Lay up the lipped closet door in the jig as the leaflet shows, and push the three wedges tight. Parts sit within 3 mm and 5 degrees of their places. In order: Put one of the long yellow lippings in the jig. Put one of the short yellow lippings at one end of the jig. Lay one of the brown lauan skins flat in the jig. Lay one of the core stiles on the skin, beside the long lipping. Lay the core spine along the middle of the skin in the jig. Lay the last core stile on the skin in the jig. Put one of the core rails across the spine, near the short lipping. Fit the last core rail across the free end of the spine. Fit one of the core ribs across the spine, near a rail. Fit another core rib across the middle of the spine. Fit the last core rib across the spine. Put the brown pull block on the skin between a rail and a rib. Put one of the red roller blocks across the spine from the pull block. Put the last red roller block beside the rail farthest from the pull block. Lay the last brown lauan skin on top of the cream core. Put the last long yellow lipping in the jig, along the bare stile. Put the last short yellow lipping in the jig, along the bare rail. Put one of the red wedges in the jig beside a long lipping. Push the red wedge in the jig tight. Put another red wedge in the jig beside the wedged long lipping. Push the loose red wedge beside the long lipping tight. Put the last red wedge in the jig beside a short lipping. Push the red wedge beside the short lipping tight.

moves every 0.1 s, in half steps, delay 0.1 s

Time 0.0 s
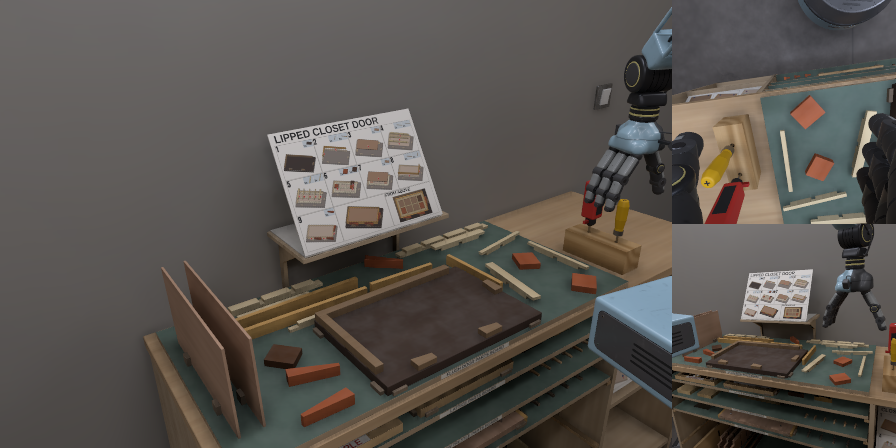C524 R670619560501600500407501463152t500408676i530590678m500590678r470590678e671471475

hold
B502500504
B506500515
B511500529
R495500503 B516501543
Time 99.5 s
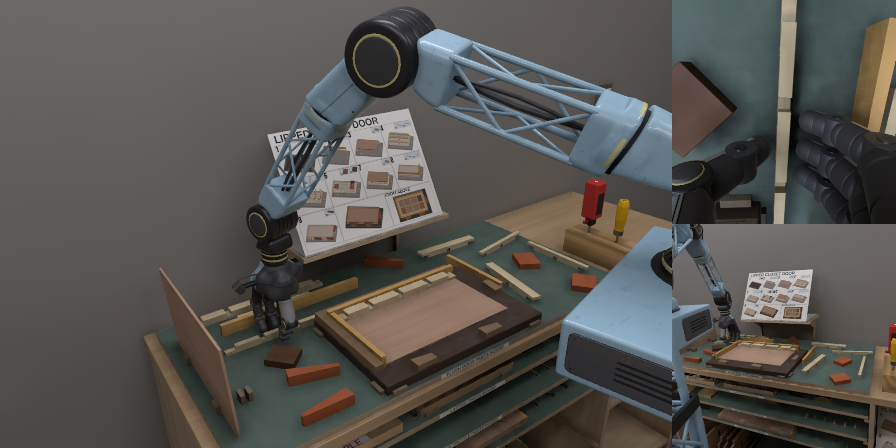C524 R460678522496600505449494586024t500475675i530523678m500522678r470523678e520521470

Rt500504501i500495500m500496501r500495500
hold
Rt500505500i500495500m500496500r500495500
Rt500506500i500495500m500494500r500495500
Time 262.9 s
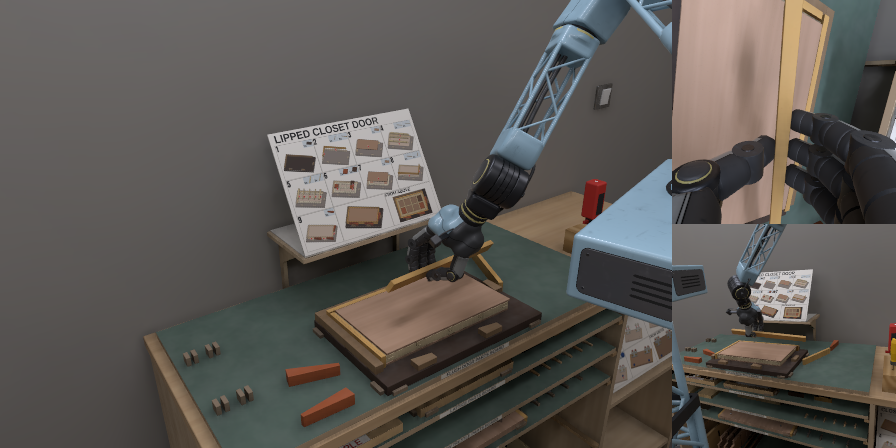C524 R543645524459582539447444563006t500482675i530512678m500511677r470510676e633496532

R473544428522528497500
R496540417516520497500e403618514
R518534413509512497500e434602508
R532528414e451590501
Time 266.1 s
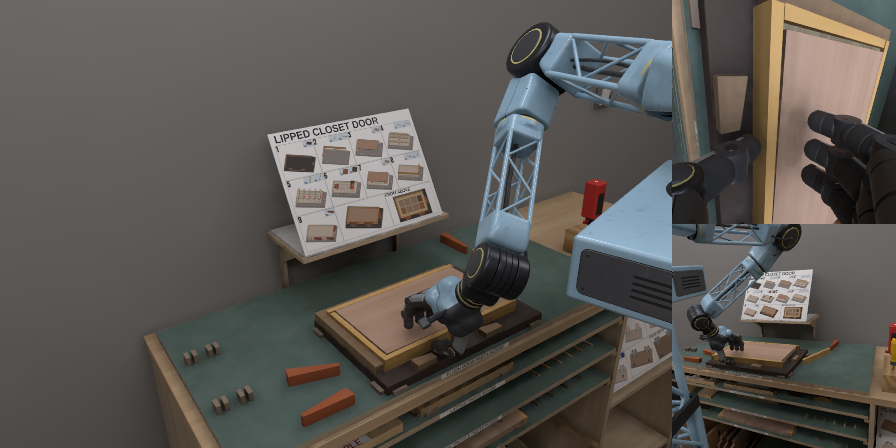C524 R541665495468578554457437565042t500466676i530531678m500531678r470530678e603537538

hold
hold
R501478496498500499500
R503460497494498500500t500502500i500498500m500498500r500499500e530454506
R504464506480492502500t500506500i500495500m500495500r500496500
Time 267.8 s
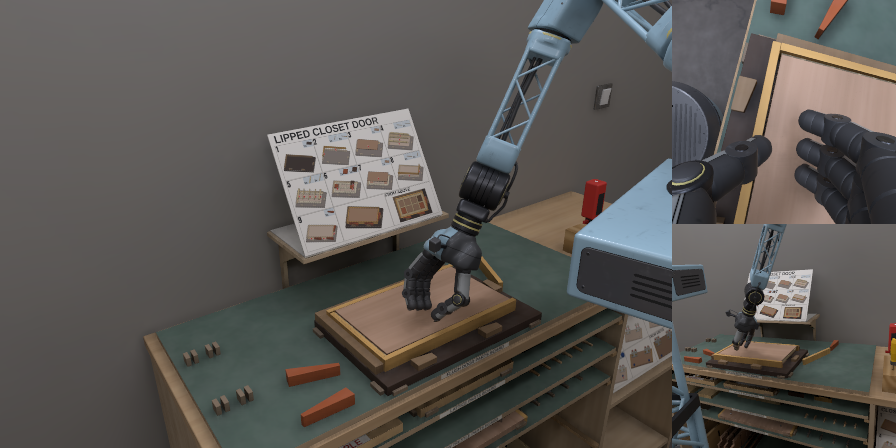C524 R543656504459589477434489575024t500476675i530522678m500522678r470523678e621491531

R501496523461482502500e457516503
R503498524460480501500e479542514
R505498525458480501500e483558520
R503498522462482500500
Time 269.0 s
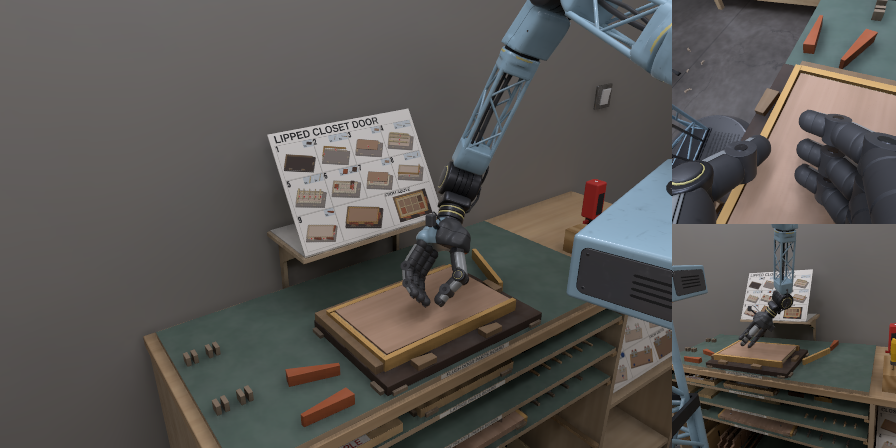C524 R546654512469571436420516557025t500475676i530523678m500523678r470523678e609501533

R536488556518484495500
R544490565521480494500
R551492576523478495500
R548498572523478495500
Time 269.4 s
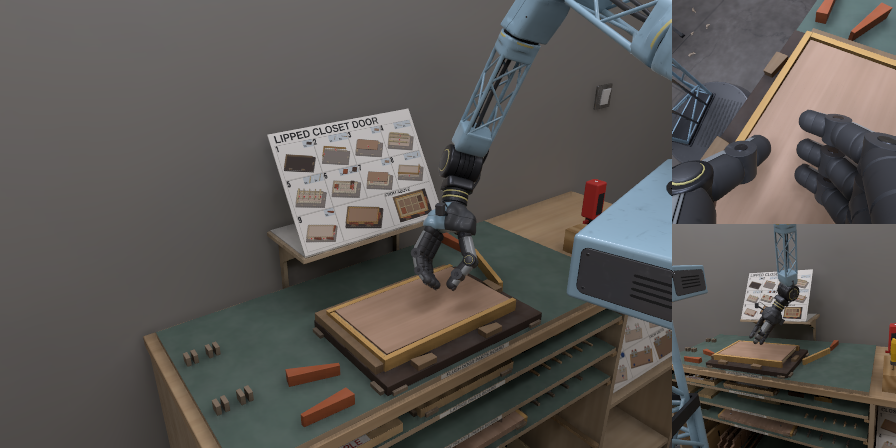C524 R553652524477579442414512550025t500475676i530523678m500523678r470523678e607494530

R544502565520480496500
R545504567522480497500
R550504573524478497500
R549504569523480499500
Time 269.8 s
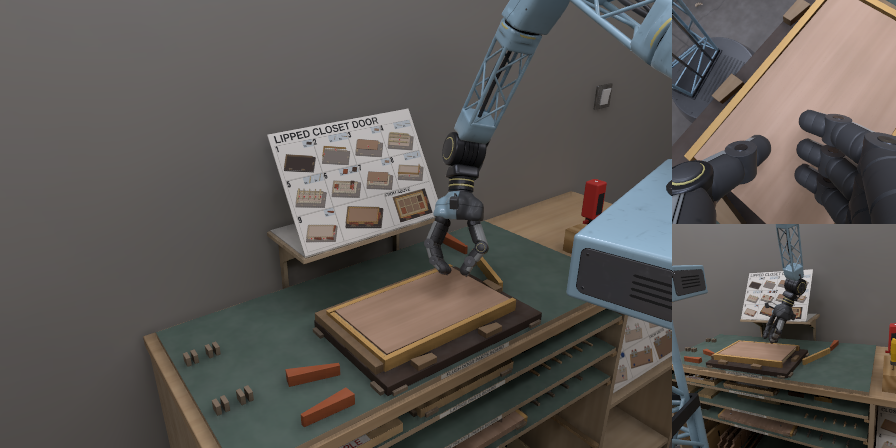C524 R565653541488588454407506536025t500475676i530523678m500523678r470523678e606490529

R545506563521482501500
R546510566521482501500
R548512571523480501500
R547514568523482501500
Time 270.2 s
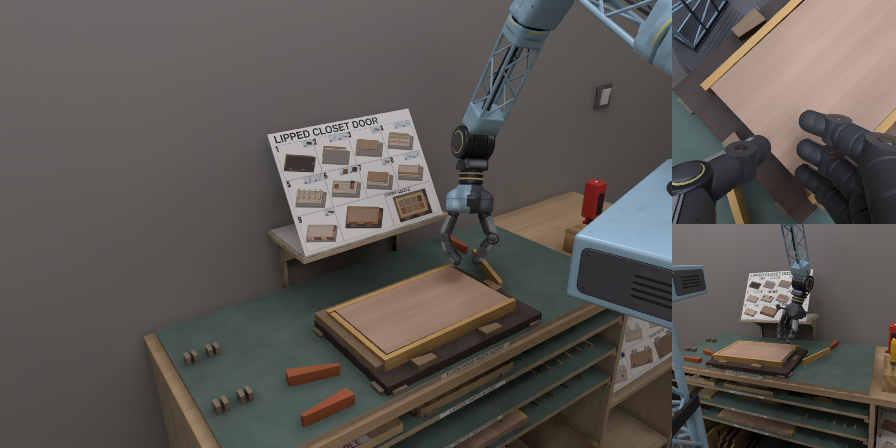C524 R574654554493594465403501525025t500475676i530523678m500523678r470523678e608489529

R545516563520484502500
R542520564520482504500
R541522568522482505500
R540522570522482505500
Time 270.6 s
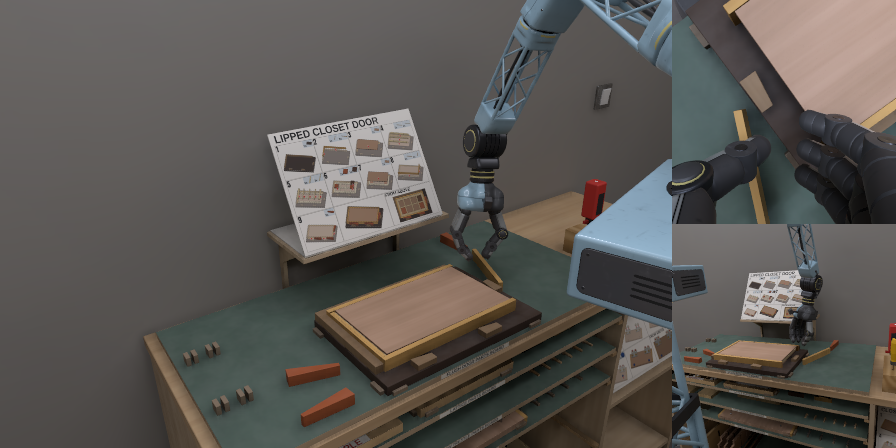C524 R584658569494597479401496511025t500475676i530523678m500523678r470523678e614491530

R536518571519482506500
R528512570519484506500
R520510568519486506500
R514514555515488505500
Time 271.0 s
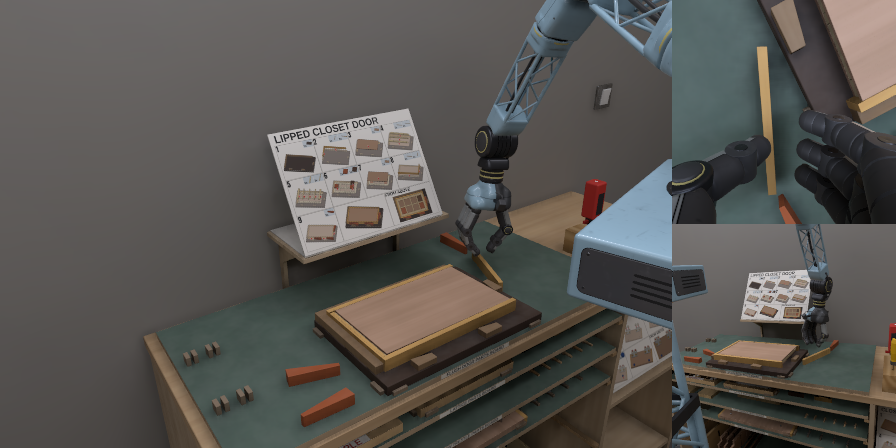C524 R591662586491599493401491496025t500475676i530523678m500523678r470523678e622496532

R508516545511490506500
R505512525508494502500
hold
R498498499502500501500
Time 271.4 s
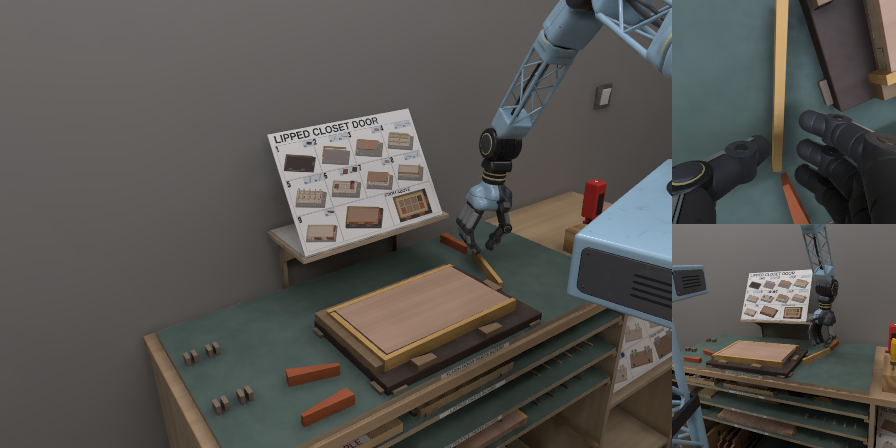C524 R593665594489599498401489488025t500475676i530523678m500523678r470523678e626501534

hold
hold
hold
R501524498501500498500
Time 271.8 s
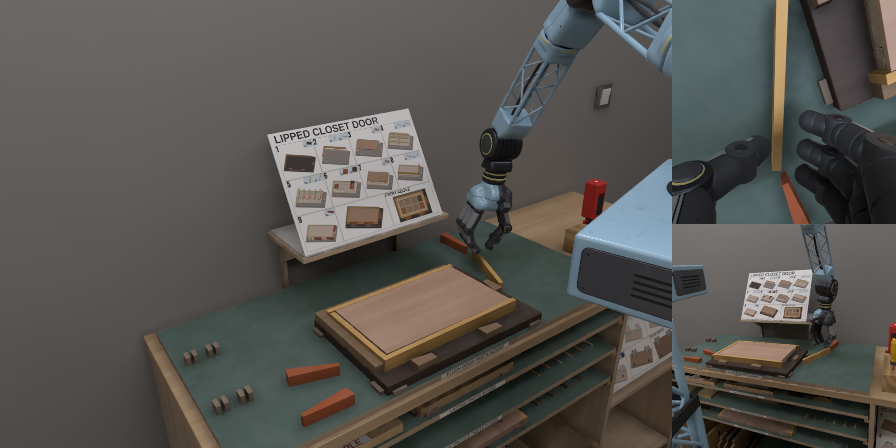C524 R593665594488599499401488489025t500475676i530523678m500523678r470523678e626501534

R501546496499498496500
R501554496
R500542500501500498500
R501522498
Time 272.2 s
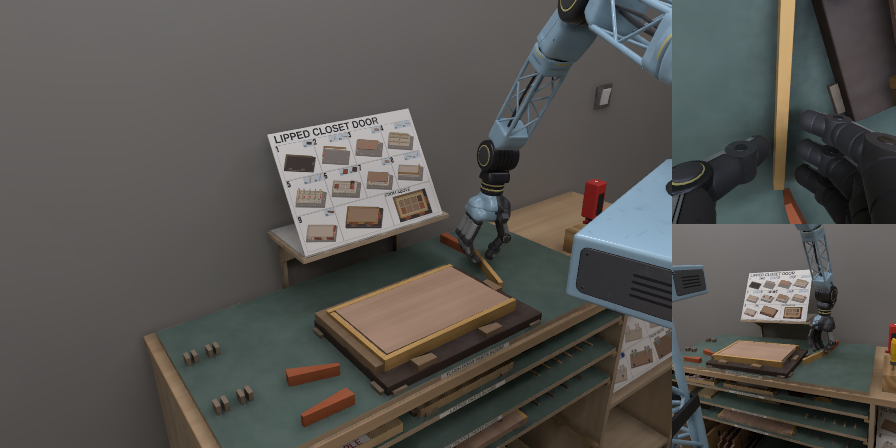C524 R593673594490600498401490488025t500475676i530523678m500523678r470523678e624507536

R500506500
hold
Rt500501500i500499500m500499500r500499500
Rt500505500i500496500m500496500r500496500
hold
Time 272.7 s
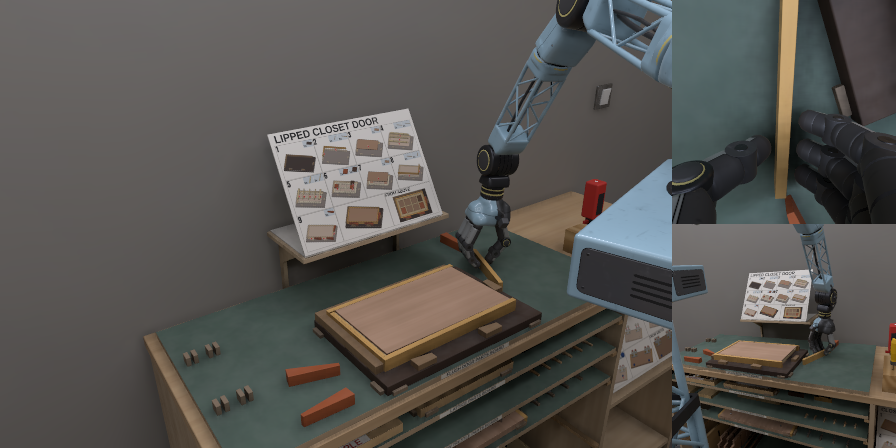C524 R593675594491600499401490488024t500475676i530522678m500522678r470523678e624510536

Rt500505500i500496500m500496500r500496500
Rt500505500i500496500m500496500r500496500
Rt500505500i500496500m500496500r500496500
Rt500505500i500496500m500496500r500496500
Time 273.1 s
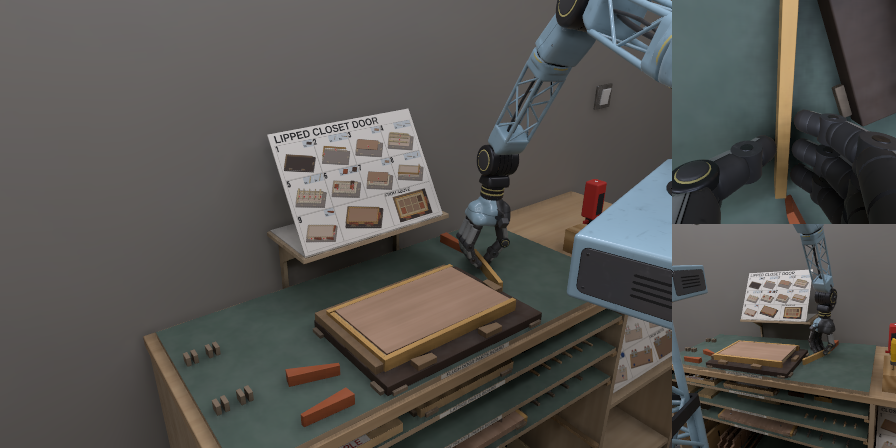C524 R593675594491600499401490488014t500481676i530517678m500518678r470518678e624509536

Rt500505500i500496500m500496500r500496500
Rt500499500i500496500m500496500r500496500
Rt500505498i500498499m500498499r500498499
Rt500514493i500495497m500495497r500494497
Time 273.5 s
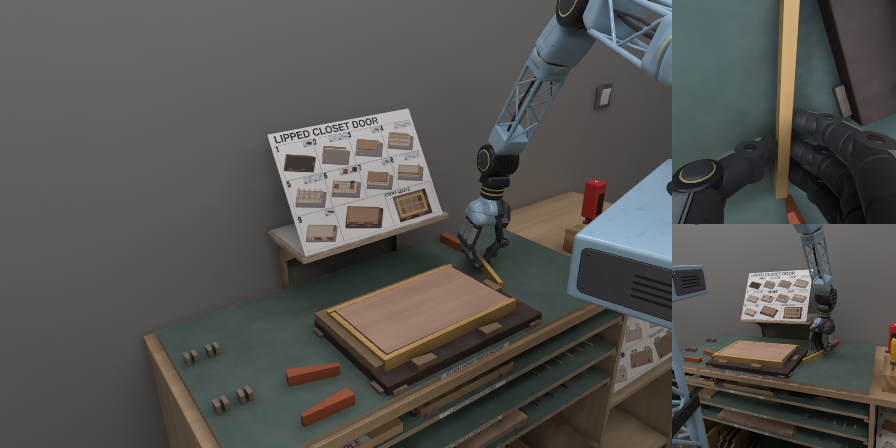C524 R593675594491600499401490488010t500482677i530514678m500515678r470515678e624509536

Rt500523489i500491496m500491496r500491496
Rt500524488i500490496m500490496r500490496
Rt500522489i500489496
Rm500489496
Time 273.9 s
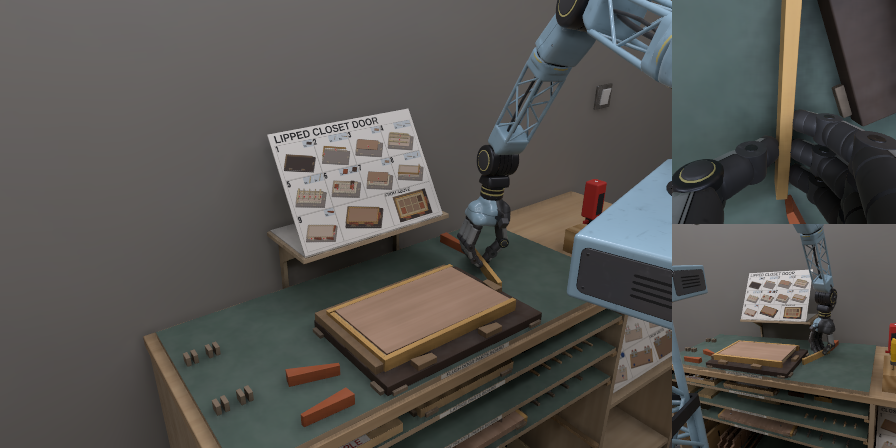C524 R593675594491600499401490488007t500485675i530514677m500514677r470514677e624509536

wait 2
R504472495501496504500
R509446490499492510500
R523444482498484520500e585464486
R526462471496476530500e613486484
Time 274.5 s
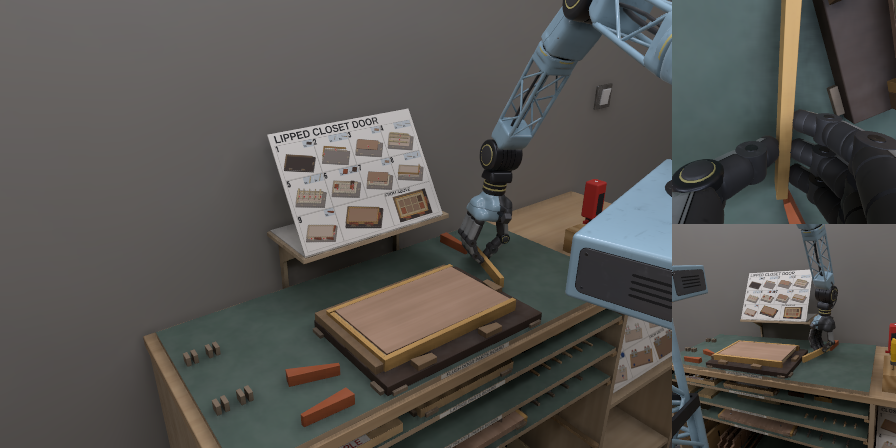C524 R594670593487599499402487485006t500485675i530514677m500514677r470514677e628505535

R515468461496474532500
R500466454496476530500
R485466449495478528500
R477472448494480525500
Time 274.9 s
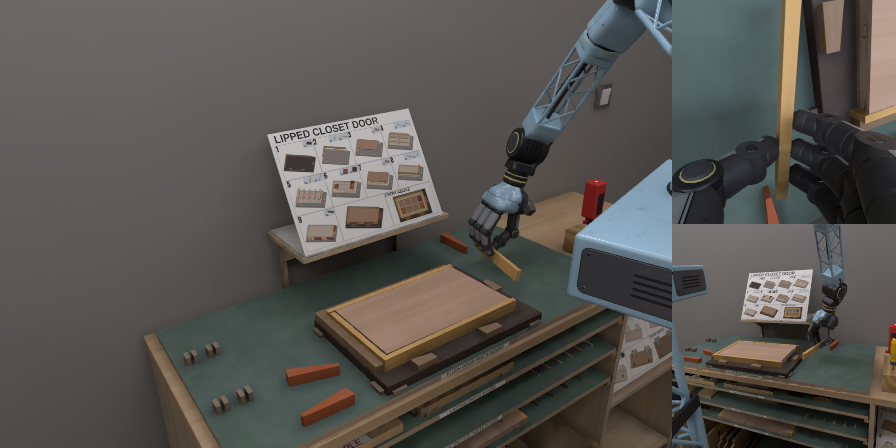C524 R597663587471595493409470471006t500485675i530514677m500514677r470514677e651502531

R471482453493482523500
R466490451491484522500
R461498447491482522500
R459504446491482520500
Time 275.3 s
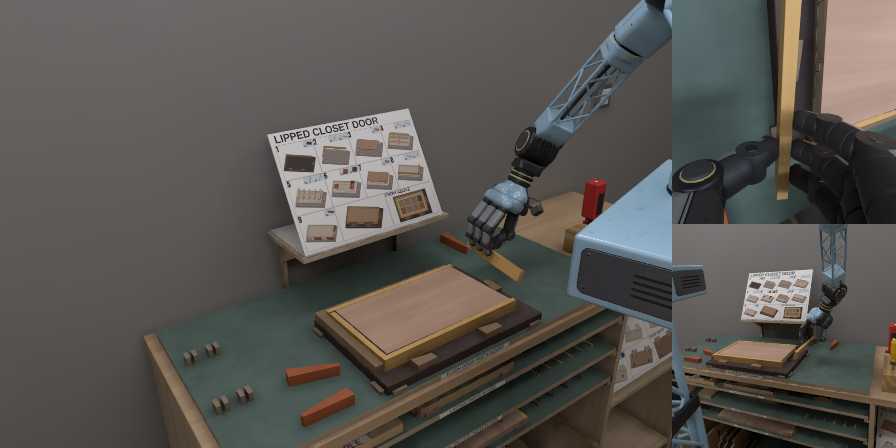C524 R590657574455588483422452459006t500485675i530514677m500514677r470514677e664506528

R464512455492484518500
R471516465493488515500
R485512480
R496504494499498504500
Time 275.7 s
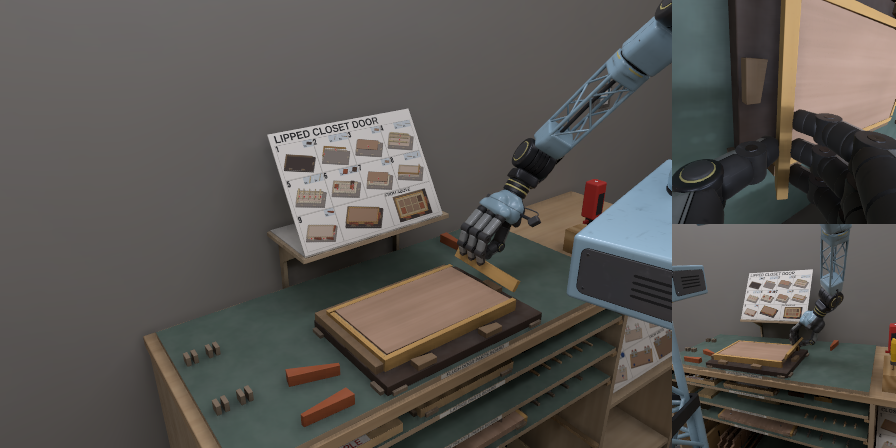C524 R582659565447580473434441454006t500485675i530514677m500514677r470514677e670516528

hold
hold
hold
R501506498
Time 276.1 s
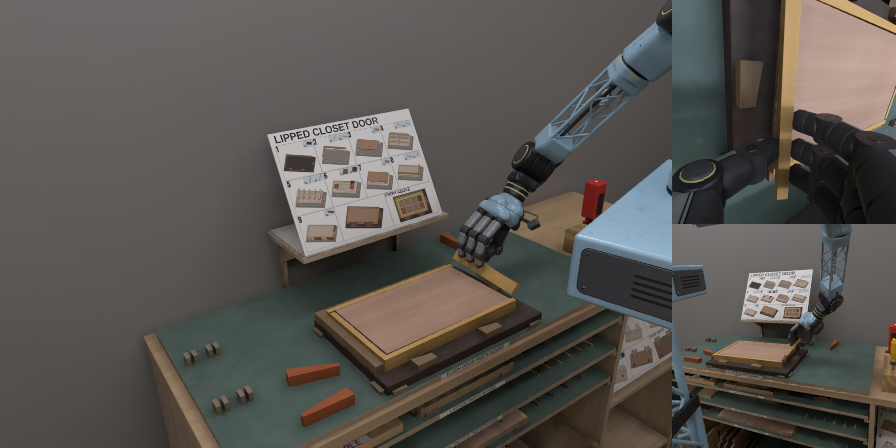C524 R581660564446579472435440454006t500485675i530514677m500514677r470514677e671517528

R501514498497500501500
R500518500497502503500
R500516500497502503500
R502510492
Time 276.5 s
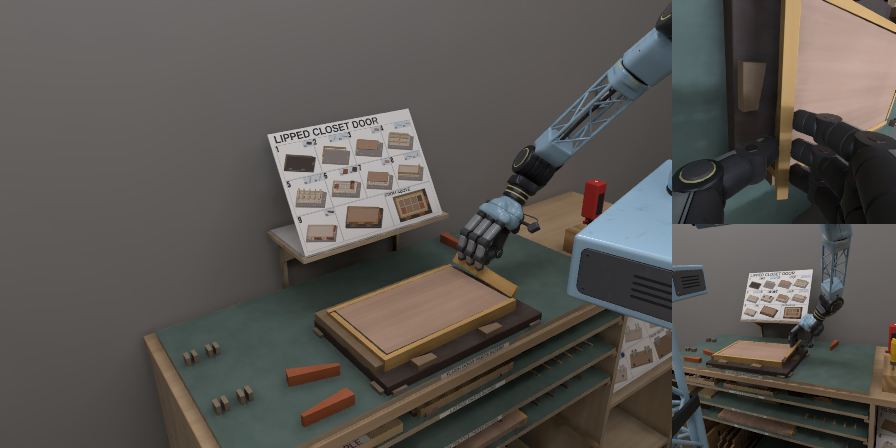C524 R582662564445578471436438455006t500485675i530514677m500514677r470514677e671520528

R503504490
R502506494497500497500
R501512498495500496500
R497516501493500496500
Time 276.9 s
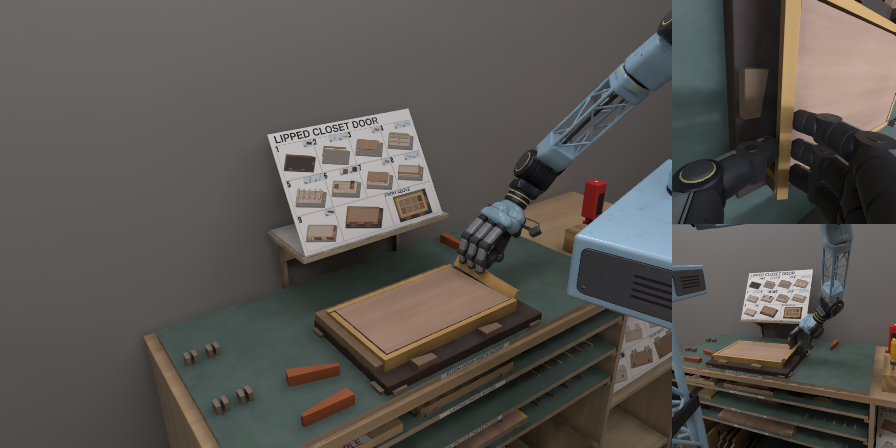C524 R582664562445578470435438456006t500485675i530514677m500514677r470514677e671522529

R499516502495500496500
R499516502495500496500
R497516501
R497510501
